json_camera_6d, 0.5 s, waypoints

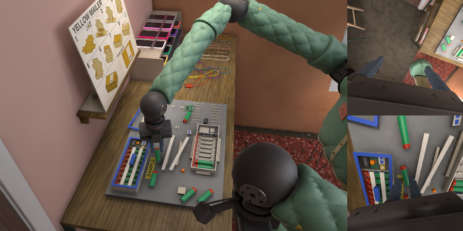R -62 122 1063, 2 75 67, 99 -10 8, 21. L 130 237 542, 2 74 67, 4 -67 74, 110. Camera 865, -2 -74 -67
{"right": {"position": [-0.062, 0.122, 1.063], "rotation": [-0.128, -0.658, 0.742, 0.992, -0.097, 0.085], "gripper": 0.021}, "left": {"position": [0.130, 0.237, 0.542], "rotation": [-0.999, -0.014, 0.041, 0.039, -0.669, 0.743], "gripper": 0.110}}

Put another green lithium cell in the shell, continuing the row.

{"right": {"position": [-0.060, 0.143, 1.082], "rotation": [-0.129, -0.658, 0.742, 0.992, -0.098, 0.086], "gripper": 0.021}, "left": {"position": [0.129, 0.237, 0.542], "rotation": [-0.999, -0.013, 0.041, 0.040, -0.669, 0.742], "gripper": 0.110}}
